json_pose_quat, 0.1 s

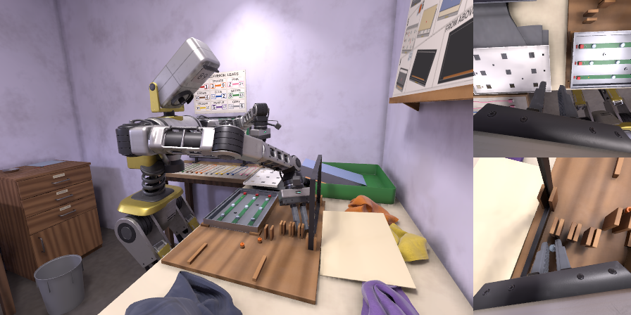R 547 -93 28, 21 -48 -85, -92 -40 0, 14. L 349 271 194, -1 0 -100, -36 -93 0, 24. Base. Camera 550 -805 401, -28 94 -20, 96 28 -4
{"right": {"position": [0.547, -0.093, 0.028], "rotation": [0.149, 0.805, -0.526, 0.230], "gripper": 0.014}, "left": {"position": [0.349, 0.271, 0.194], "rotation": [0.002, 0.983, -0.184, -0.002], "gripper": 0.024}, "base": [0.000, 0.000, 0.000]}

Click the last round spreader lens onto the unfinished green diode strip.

{"right": {"position": [0.546, -0.090, 0.031], "gripper": 0.000}}
